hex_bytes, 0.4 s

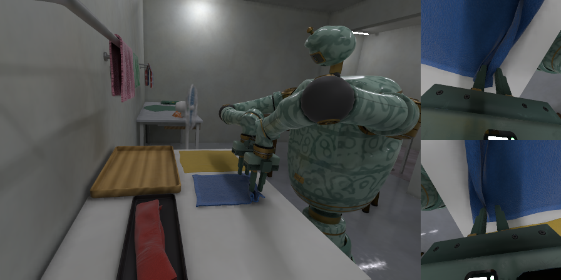R 153 349 832, -7 100 -3, -97 -8 -23, 20. L 178 350 699, -7 100 0, 97 7 23, 20. Base. Camera 386, 1 26 97, 100 -6 0

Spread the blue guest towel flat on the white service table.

80A71E7137557F9802D1F8048DE7208A17FD800D0D800800800
